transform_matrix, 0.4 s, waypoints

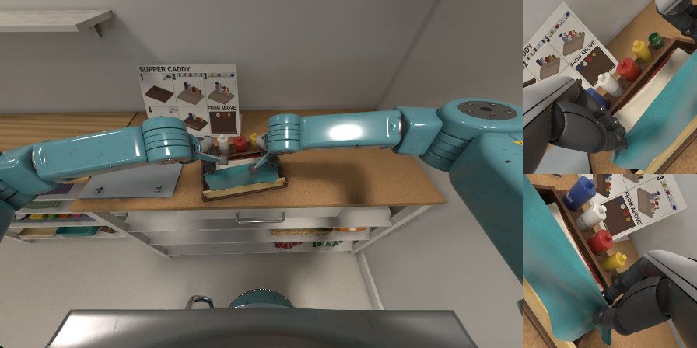R 521 -28 942, 9 -20 -98, 91 41 0, 0, tips 16 37 125, 23 50 125, 3 45 125. L 474 148 965, 1 0 -100, -100 -6 -1, 0, tips 16 -38 126, 22 -50 126, 3 -45 125. Base. Head 0 52. Camera 143 0 1357, 62 0 -79, 0 -100 0
right matrix: -0.402 0.911 0.094 0.521 0.888 0.413 -0.201 -0.028 -0.222 0.003 -0.975 0.942; gripper: 0.000; thumb: 0.016 0.037 0.125; index: 0.023 0.050 0.125; middle: 0.003 0.045 0.125
left matrix: 0.056 -0.998 0.008 0.474 -0.998 -0.056 -0.005 0.148 0.005 -0.008 -1.000 0.965; gripper: 0.000; thumb: 0.016 -0.038 0.126; index: 0.022 -0.050 0.126; middle: 0.003 -0.045 0.125
base: 0.000 0.000 0.000
head: 0.002 0.907

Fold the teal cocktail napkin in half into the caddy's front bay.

right matrix: -0.395 0.914 0.089 0.515 0.894 0.405 -0.193 -0.029 -0.212 0.004 -0.977 0.941; thumb: 0.018 0.064 0.114; index: 0.019 0.032 0.117; middle: 0.005 0.037 0.120
left matrix: 0.048 -0.999 0.006 0.467 -0.999 -0.048 -0.003 0.147 0.003 -0.006 -1.000 0.964; thumb: 0.018 -0.071 0.113; index: 0.019 -0.030 0.116; middle: 0.005 -0.038 0.120
head: 0.000 0.907
